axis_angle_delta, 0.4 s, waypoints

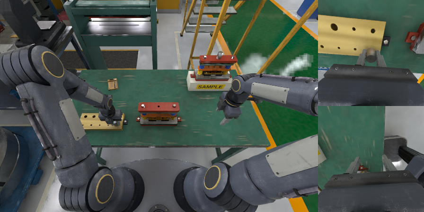R 364 -299 202, 0 0 -100, -100 0 0, 67. L 400 258 48, 0 0 -100, 0 -100 0, 27. Base. Head 0 56. Camera 44 0 766, 56 0 -83, 0 -100 0

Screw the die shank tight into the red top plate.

right position: 0.0 0.0 0.0; rotation: -0.96 -0.26 0.07 0.1
left position: 0.4 -2.0 9.6; rotation: 0.01 0.00 1.00 6.9; gripper: 0.1
base: 0.0 0.0 0.0
